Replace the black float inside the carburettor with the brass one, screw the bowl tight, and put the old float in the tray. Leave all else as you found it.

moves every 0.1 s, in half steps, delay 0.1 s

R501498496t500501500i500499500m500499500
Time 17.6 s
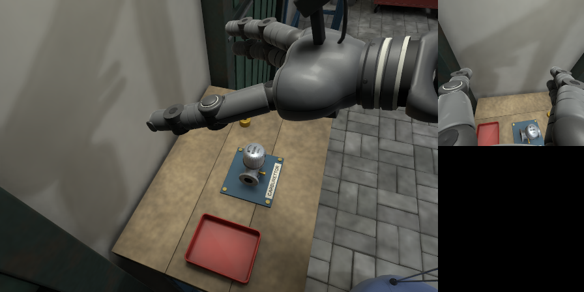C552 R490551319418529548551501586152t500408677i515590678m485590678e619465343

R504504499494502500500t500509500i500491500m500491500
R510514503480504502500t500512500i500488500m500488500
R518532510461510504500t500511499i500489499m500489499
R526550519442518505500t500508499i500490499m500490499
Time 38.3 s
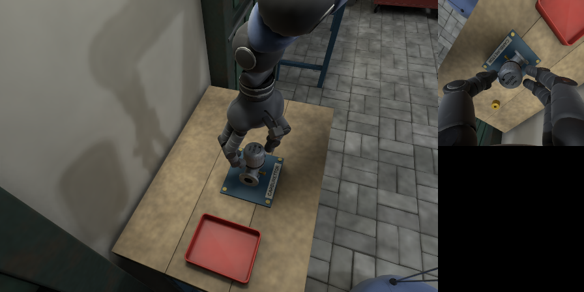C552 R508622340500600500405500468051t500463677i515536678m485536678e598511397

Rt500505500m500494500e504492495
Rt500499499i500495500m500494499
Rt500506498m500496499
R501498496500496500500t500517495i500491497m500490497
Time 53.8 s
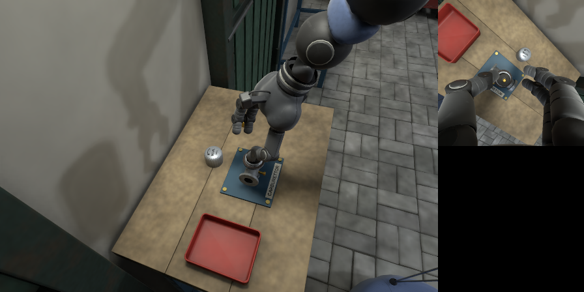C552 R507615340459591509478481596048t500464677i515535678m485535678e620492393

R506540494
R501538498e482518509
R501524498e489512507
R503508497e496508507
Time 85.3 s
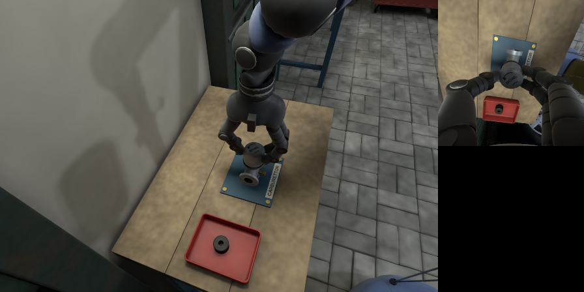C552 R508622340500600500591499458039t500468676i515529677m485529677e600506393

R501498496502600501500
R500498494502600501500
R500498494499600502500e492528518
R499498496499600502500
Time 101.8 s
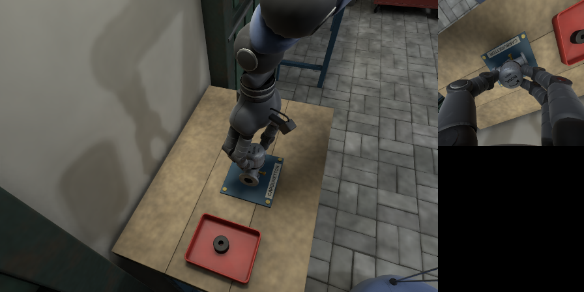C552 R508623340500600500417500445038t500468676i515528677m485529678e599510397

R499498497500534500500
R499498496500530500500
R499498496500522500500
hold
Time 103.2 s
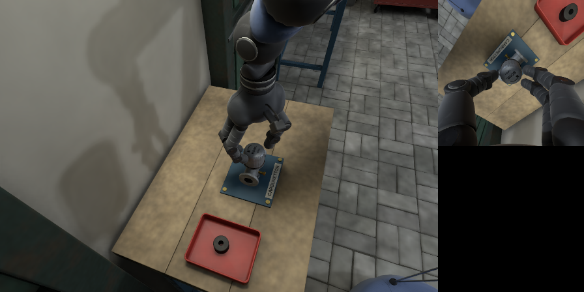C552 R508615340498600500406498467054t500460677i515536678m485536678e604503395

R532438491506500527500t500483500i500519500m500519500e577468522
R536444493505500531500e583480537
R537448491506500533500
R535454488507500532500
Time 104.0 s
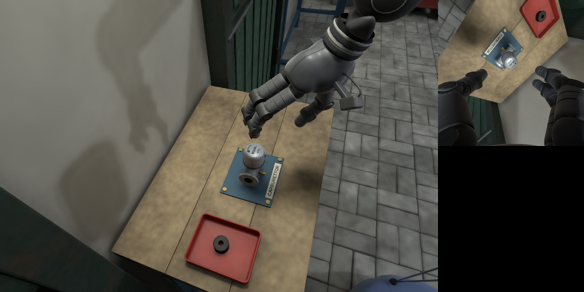C552 R520595338459591508413464466096t500440677i515558678m485558678e632496404

hold
R501498496
hold
hold
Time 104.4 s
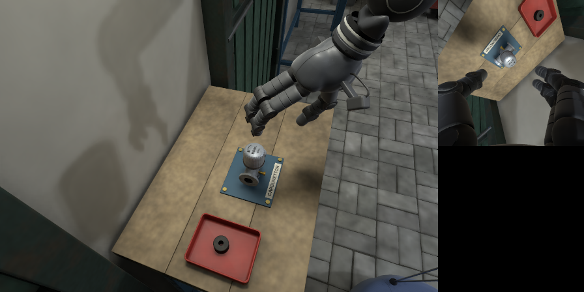C552 R520594338458590509413463466096t500440677i515558678m485558678e633495404

hold
hold
hold
hold
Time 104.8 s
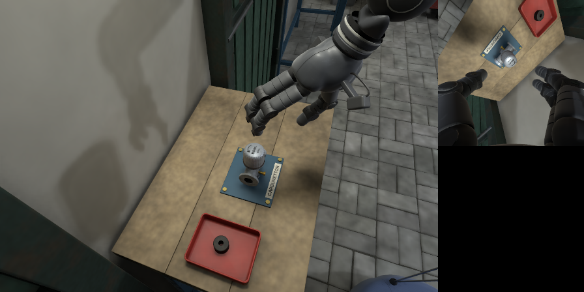C552 R520594338458590509413463466096t500440677i515558678m485558678e633495404

hold
hold
hold
hold
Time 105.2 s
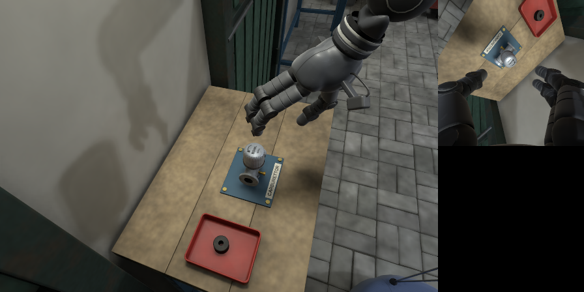C552 R520594338458590509413463466096t500440677i515558678m485558678e633495404

done
